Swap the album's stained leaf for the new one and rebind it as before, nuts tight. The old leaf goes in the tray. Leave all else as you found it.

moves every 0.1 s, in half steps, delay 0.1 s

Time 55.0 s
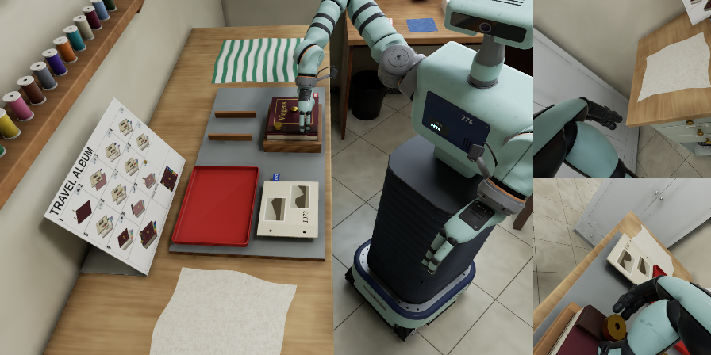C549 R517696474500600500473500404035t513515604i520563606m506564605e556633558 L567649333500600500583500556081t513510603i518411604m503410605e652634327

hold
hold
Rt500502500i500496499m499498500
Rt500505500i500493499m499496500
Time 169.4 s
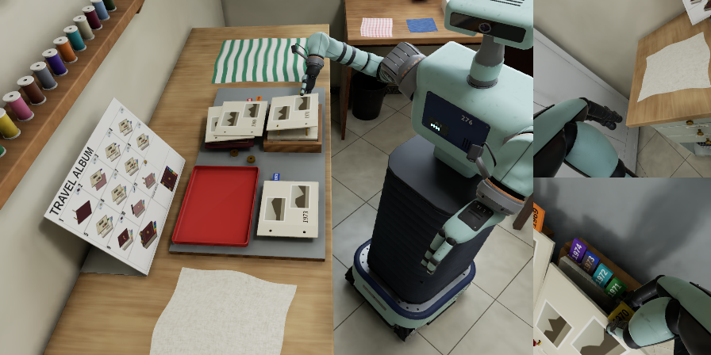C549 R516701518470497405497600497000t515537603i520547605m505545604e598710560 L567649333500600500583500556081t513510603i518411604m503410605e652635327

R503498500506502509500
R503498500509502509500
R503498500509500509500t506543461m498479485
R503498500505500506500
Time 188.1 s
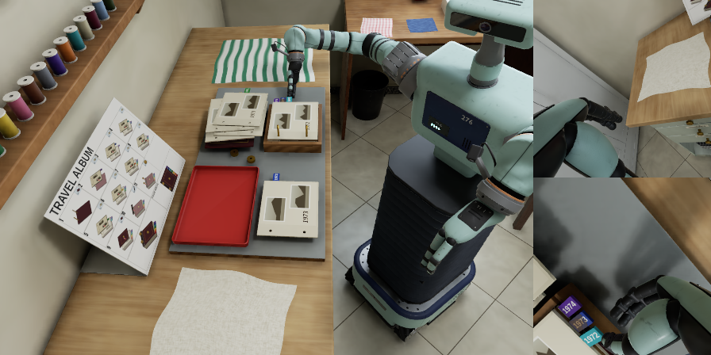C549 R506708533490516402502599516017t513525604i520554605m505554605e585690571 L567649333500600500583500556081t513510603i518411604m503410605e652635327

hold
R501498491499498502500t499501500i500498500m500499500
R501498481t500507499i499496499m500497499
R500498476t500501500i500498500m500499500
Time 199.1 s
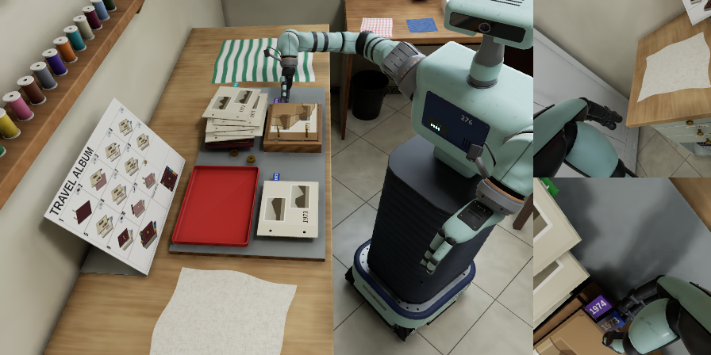C549 R500707524491520402502598520013t512526605i520553606m505552605e577687571 L567649333500600500583500556081t513510603i518411604m503410605e652635327

R511476478
R517488476
R527494482
R535496493
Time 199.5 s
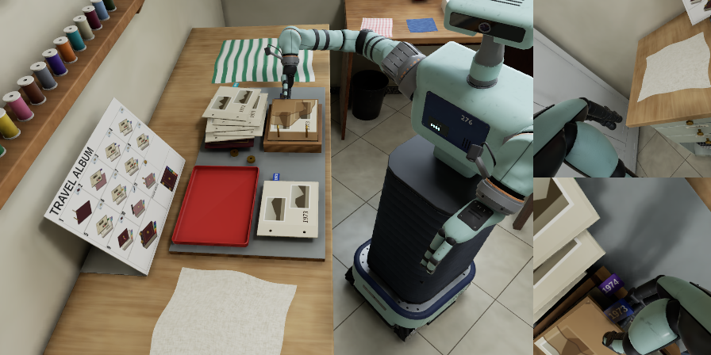C549 R502704519491522403502597522013t512526604i520553605m505553605e577686571 L567649333500600500583500556081t513510603i518411604m503410605e652635327

R535498495
R531498495
R520496497
hold
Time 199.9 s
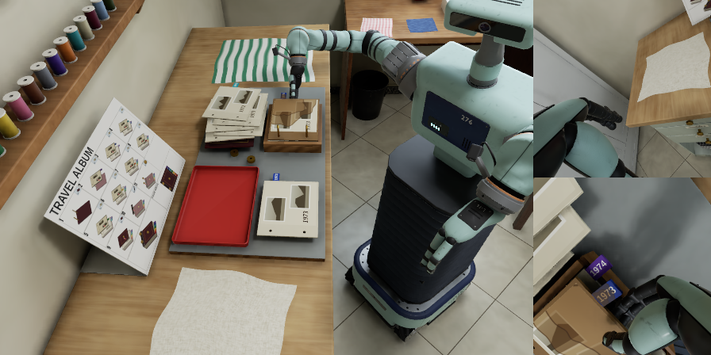C549 R509704518490522403502597522013t512526604i520553605m505552605e583688572 L567649333500600500583500556081t513510603i518411604m503410605e652635327

hold
hold
hold
Rt500505500i500496500m500495500
hold
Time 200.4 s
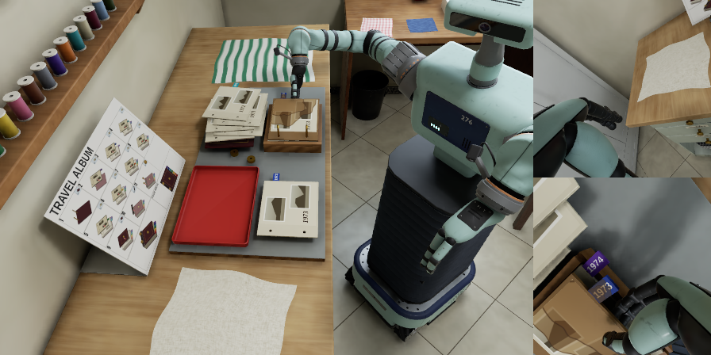C549 R509703518491522403502597522013t512526604i520552605m505552605e584688572 L567649333500600500583500556081t513510603i518411604m503410605e652635327

Ri500496500m500494500
R503498500t500504500i500495500m500500499
Rt500504500
Rt500504500i500495500m500501500
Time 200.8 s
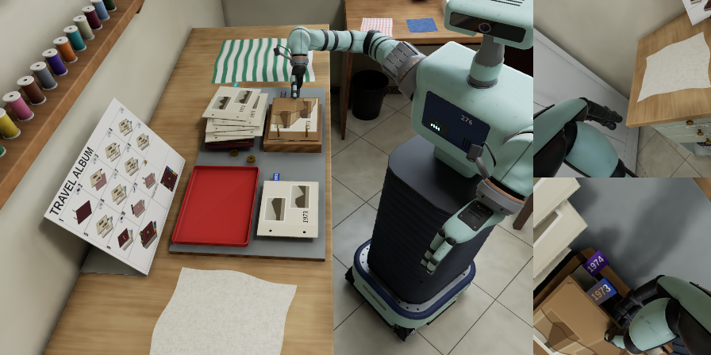C549 R509704518491522403502597522003t512532604i520547605m505548605e584688572 L567649333500600500583500556081t513510603i518411604m503410605e652635327

Rt500501500i500499500
R503496500496500502500t502519492i497490496m499491496
R503498500492500501500t506537476i495480489m498481489
R502498501486500502500t510546458i493472481m498476482
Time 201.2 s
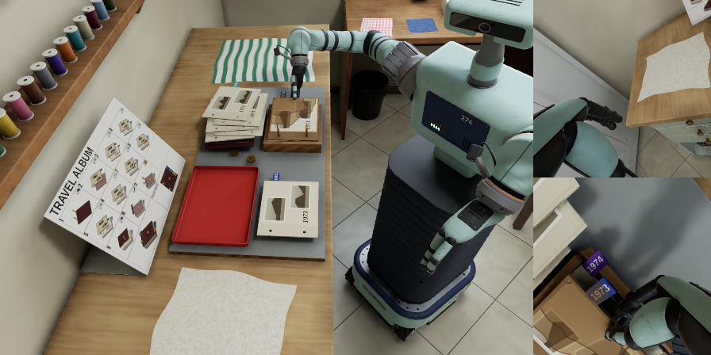C549 R509704518491521403502598521000t513534604i520546606m505547605e584688572 L567649333500600500583500556081t513510603i518411604m503410605e652635327

R503498502482500502500t510544459m498477483
R503498502480500501500t509544460i493472482m497476483e506534487
R503498502480500503500
R503498502482500502500t509544460
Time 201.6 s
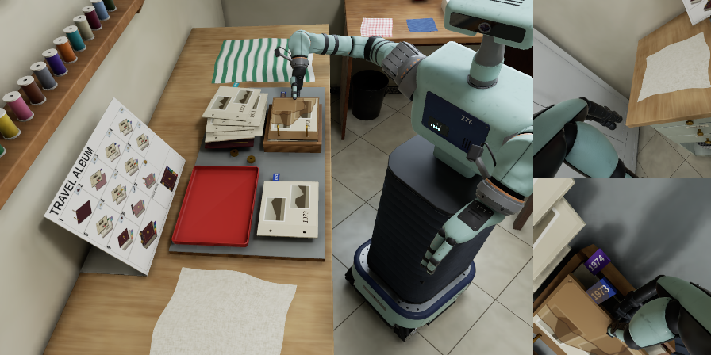C549 R509703518491509401501600509000t513536603i520546605m505546604e586694570 L567649333500600500583500556081t513510603i518411604m503410605e652635327

R502498501484500501500
R502498501489500502500
R503498500492500501500
hold
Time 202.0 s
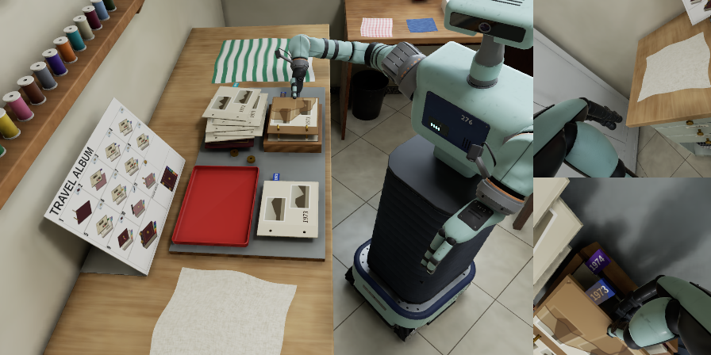C549 R509703518490496401499600497000t513536603i520546605m506546604e587699567 L567649333500600500583500556081t513510603i518411604m503410605e652635327

R503496500500500500500
hold
hold
R502490501502500497500
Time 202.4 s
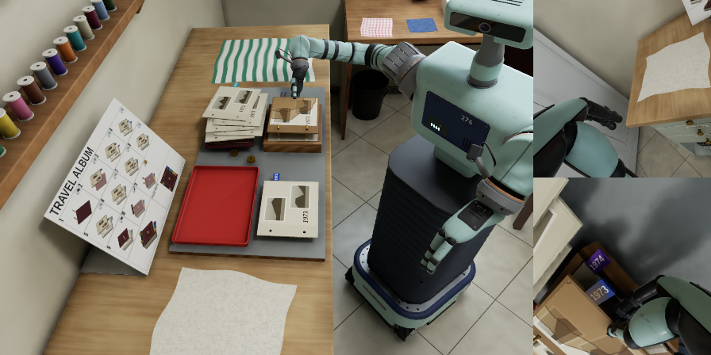C549 R509703518490496401499600496000t513536603i520545605m506546604e587699568 L567649333500600500583500556081t513510603i518411604m503410605e652635327

R499482502505500496500
R500468500504500498500
R503456500
R503456500
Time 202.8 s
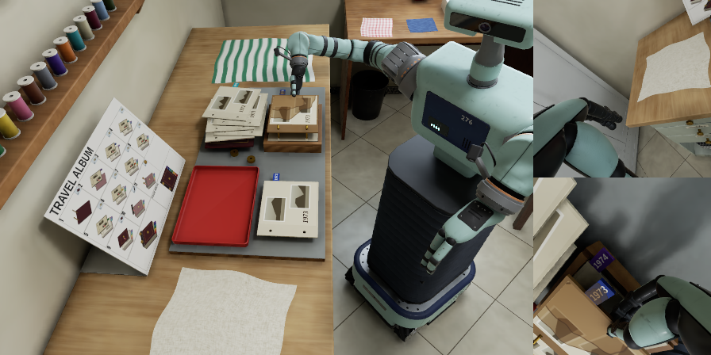C549 R509699518490499400502600499000t513536603i520545605m506546604e585695569 L567649333500600500583500556081t513510603i518411604m503410605e652635327

R502464501
R502480501
R503492500
hold
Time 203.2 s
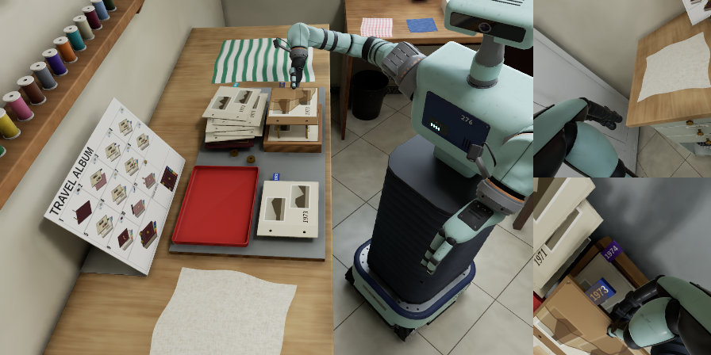C549 R509693518490499400502600499000t513536603i520545605m506546604e584693570 L567649333500600500583500556081t513510603i518411604m503410605e652635327

Rm497477484
R501496498
R490492490
R475488477
R458486458500500500500
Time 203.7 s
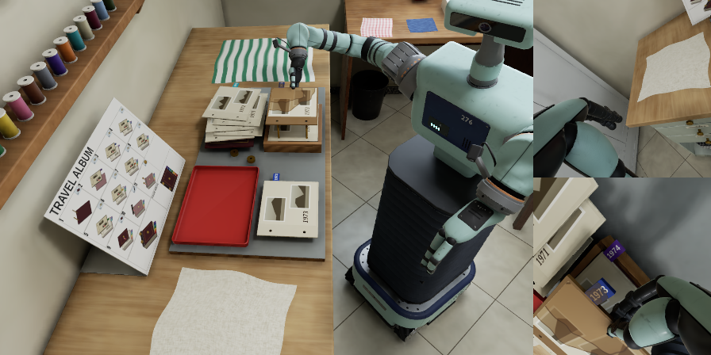C549 R508693517490499400502600499000t513536603i520545605m506546604e582693570 L567649333500600500583500556081t513510603i518411604m503410605e652635327

R448486441
R446488430
R448492421503500500500e425504474
R450494418e424504468
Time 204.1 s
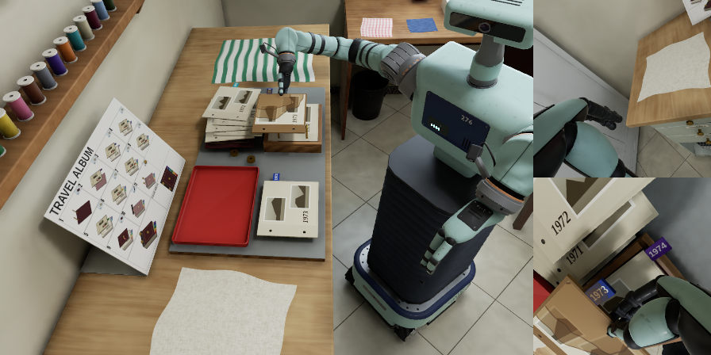C549 R495691503491500400502600499000t513536603i520545605m506546604e564693565 L567649333500600500583500556081t513510603i518411604m503410605e652635327

R450496418502502501500e428502466
R452496419e429498462
R452496419502502501500e430496457
R450496418e430494453
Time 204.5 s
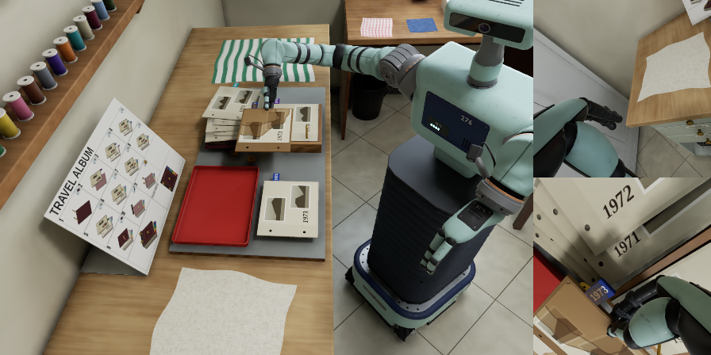C549 R483691485491501400503600501000t513536603i520545605m506546604e548692557 L567649333500600500583500556081t513510603i518411604m503410605e652635327

R450498418e431494449
R451496416502502501500e433494443
R451496416e435496437
R450496418502502501500e438496432
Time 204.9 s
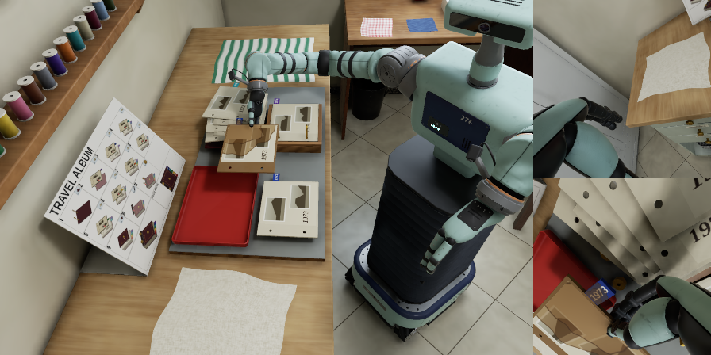C549 R473691468491502400503600502000t513536603i520545605m506546604e536691548 L567649333500600500583500556081t513510603i518411604m503410605e652635327

R450498418e443494428
R450500418503502500500e446492420
R452504419507502500500e450492415
R454520423512502501500
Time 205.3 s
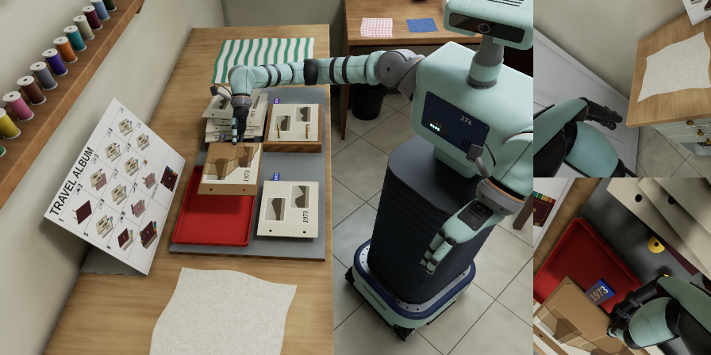C549 R461691450491504400503600504000t513536603i520545605m506546604e523689532 L567649333500600500583500556081t513510603i518411604m503410605e652635327

R458538428517502500500
R467550442520502499500
R476554458518502498500
R489546477510502500500i492472481m497477485
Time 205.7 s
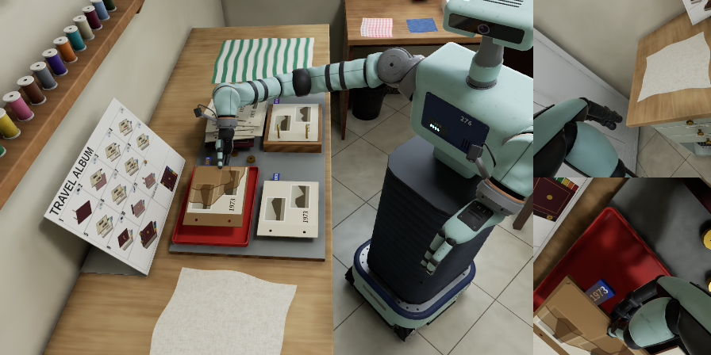C549 R450702434491518402504598517000t513536603i520545605m506546604e514686512 L567649333500600500583500556081t513510603i518411604m503410605e652635327

R500534493
R503516500
R502502501
hold
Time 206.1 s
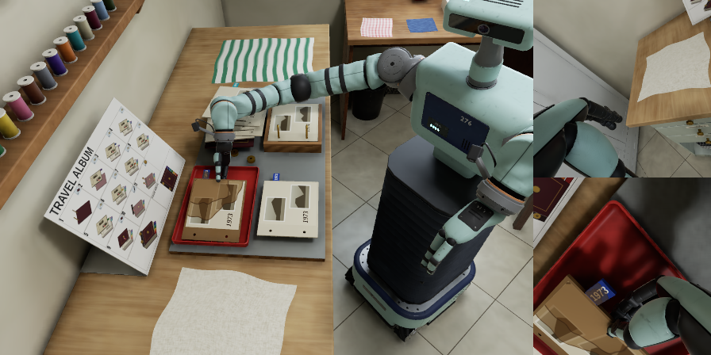C549 R449708432491521403504598520000t513536603i520545605m506546604e514687511 L567649333500600500583500556081t513510603i518411604m503410605e652635327

hold
R504498501502500501500t505537473i494478487m498482489
Rt501515494i498492497m499493497
Rt500499500i500501500m500501500
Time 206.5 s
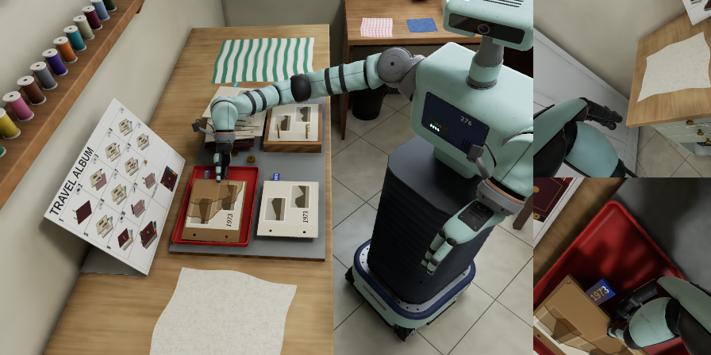C549 R449708432491521403504598521000t512535604i520545605m505546604e514687511 L567649333500600500583500556081t513510603i518411604m503410605e652635327

R502496501503500500500
R501496498508500499500t500499500i500502500m500502500
R501496498513498499500t500499500i500502500m500502500
R502496497522498501500t500494500i500505500m500506500
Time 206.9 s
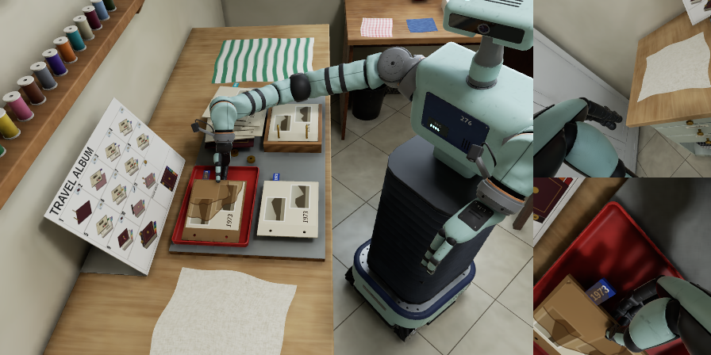C549 R449709432491526404505597525002t513533604i521548606m506548605e514686510 L567649333500600500583500556081t513510603i518411604m503410605e652635327

R503496495529500501500t500492500i500508500m500508500
R503496495533500499500m500506500
R502498497536500498500i499504499
R501502496536500498500
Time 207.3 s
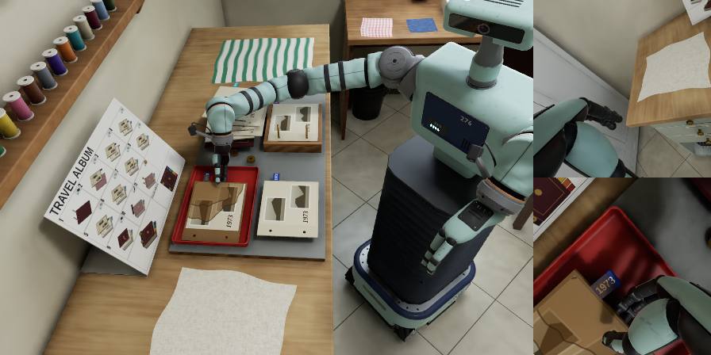C549 R449710431492549413505587549018t513526604i520556605m506556605e510677503 L567649333500600500583500556081t513510603i518411604m503410605e652635327

R501506496536500498500i500499500
R503506495536500498500
R505506496534500497500
R503504500528500498500i500498500
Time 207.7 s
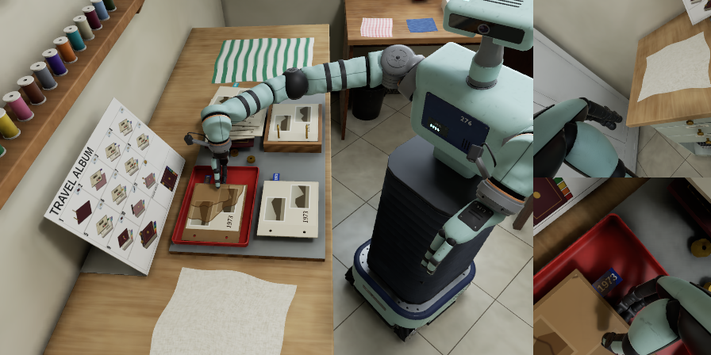C549 R449712431493568427506573568018t513525604i520556605m506556605e509671494 L567649333500600500583500556081t513510603i518411604m503410605e652635327

R502500504523500499500
R505498511521500498500m500499500
R506498516518500498500m500498500
R504498518517500500500
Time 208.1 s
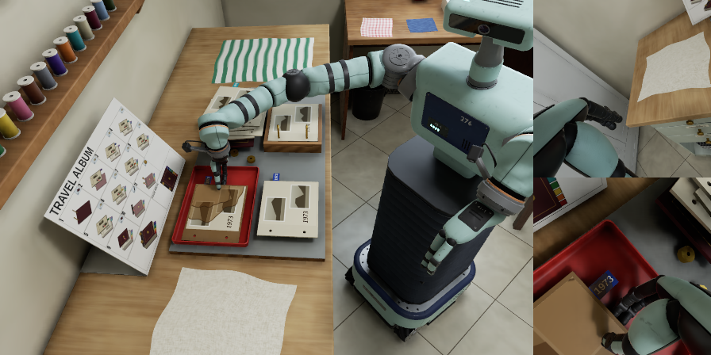C549 R449714433495581442508559581017t513525604i520555605m506556605e509666485 L567649333500600500583500556081t513510603i518411604m503410605e652635327

R504496518516500499500
R504492518516500499500
R506482519513500499500
R511454523500500500500
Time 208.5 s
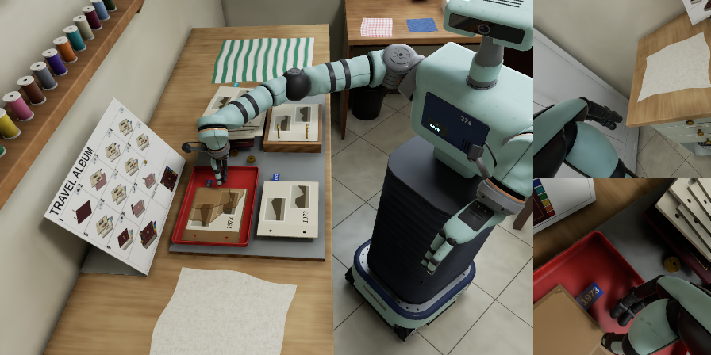C549 R450713436496587450508550586017t513525604i520554605m506554605e510664483 L567649333500600500583500556081t513510603i518411604m503410605e652635327

R520434524489500502500
R549446520479500502500e498502592
R581470513473500500500
R596486509470500501500
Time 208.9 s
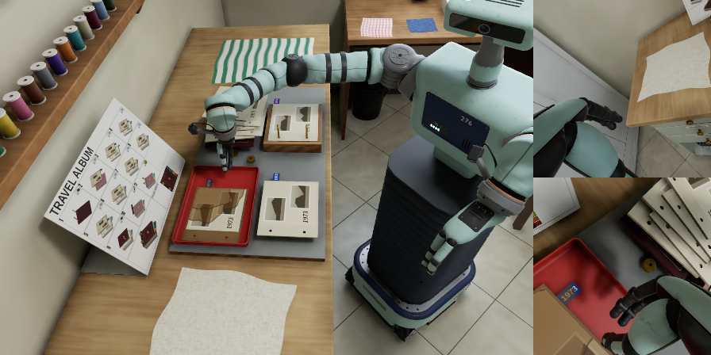C549 R460702440494579440507561579017t513525604i520554605m506554605e509663503 L567649333500600500583500556081t513510603i518411604m503410605e652634327

R601496506470500501500
R603498504471500499500
R603498504471498499500
R603502504473498500500e531550564
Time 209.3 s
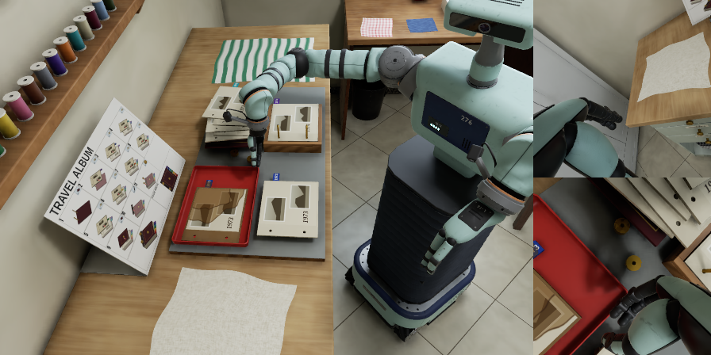C549 R482701440492565424505576564017t513525604i520554605m506554605e515671523 L567649333500600500583500556081t513510603i518411604m503410605e652635327

R598508503473498500500
R583528497481498499500
R565548495490500497500
R545546492494500498500
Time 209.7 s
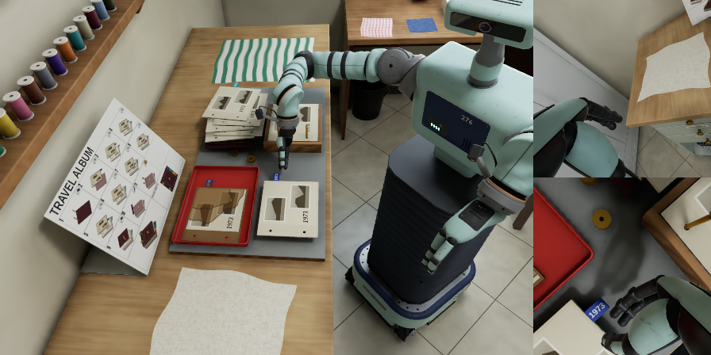C549 R498706440491554416504584554017t513525604i520554605m506554605e520679531 L567649333500600500583500556081t513510603i518411604m503410605e652635327

R526532494
R511516498
hold
hold
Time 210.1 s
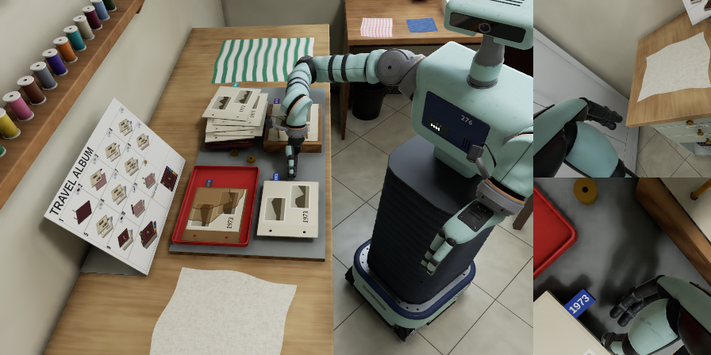C549 R503712439492552415505585552017t513525604i520554605m506554605e522685532 L567649333500600500583500556081t513510603i518411604m503410605e652635327

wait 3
R502498501
hold
hold
R500498490
R499498477
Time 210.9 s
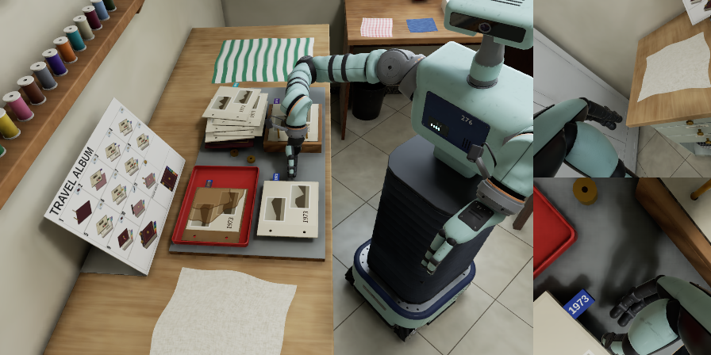C549 R503712439492553415505585552017t513525604i520554605m506554605e522685532 L567649333500600500583500556081t513510603i518411604m503410605e652635327

R497498466
R498498462
R499494470497500500500
R499492484492500501500
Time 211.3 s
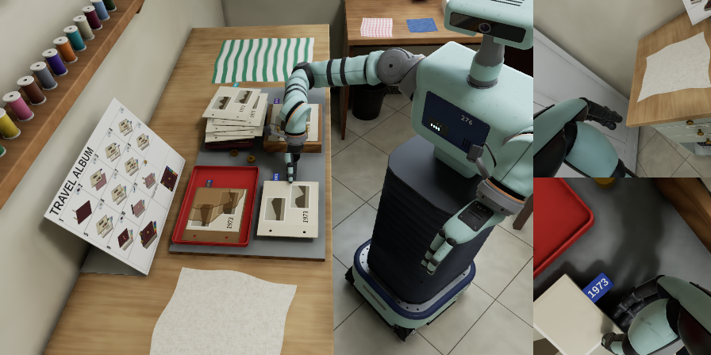C549 R502712430492552415505585552017t513525604i520554605m506554605e518687524 L567649333500600500583500556081t513510603i518411604m503410605e652635327

R502492497486500502500
R503490502484500501500
R502490504484500501500
R501490506483500503500
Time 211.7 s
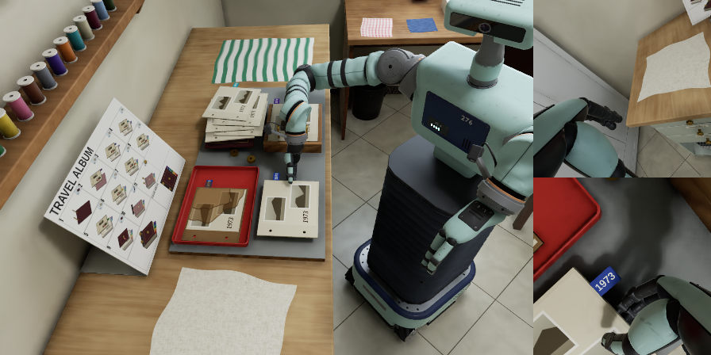C549 R502711430492543410504590542017t513525604i520554605m506555605e521690527 L567649333500600500583500556081t513510603i518411604m503410605e652635327

R502490504483500503500
R502490504484500501500e518528513
R502490504484500501500
R502490504484500501500
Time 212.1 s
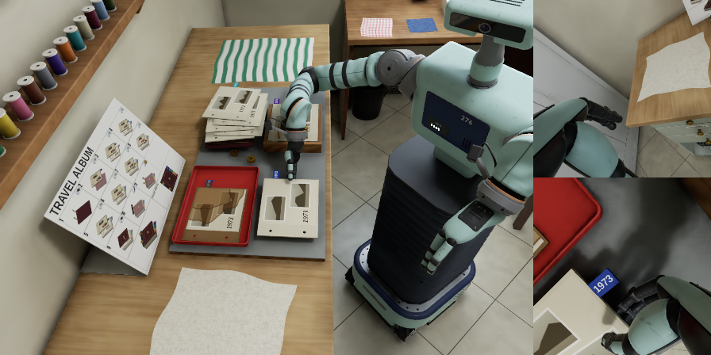C549 R502709430491531405503595531017t513525604i520554605m506555605e525695530 L567649333500600500583500556081t513510603i518411604m503410605e652635327

R502492504484500501500
R502492504487500501500
hold
R502496501499500502500
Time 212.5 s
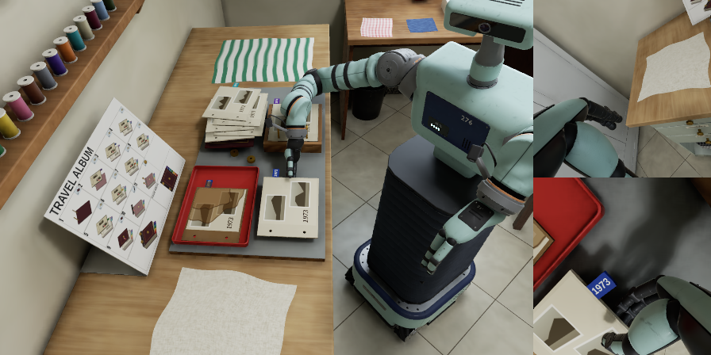C549 R502708431491523403503597523017t513525604i520554605m506555605e528698532 L567649333500600500583500556081t513510603i518411604m503410605e652635327

hold
hold
R502498501t500504500i500495500m500496500
hold
Rt500504500i500494500m500496500
